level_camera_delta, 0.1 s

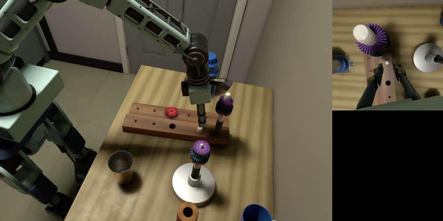R 130 678 535, 17 98 0, 0 0 -100, 33. Base. Camera 808, 1 77 64, 100 -1 0

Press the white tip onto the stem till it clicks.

R499521506500505497500 B500500500
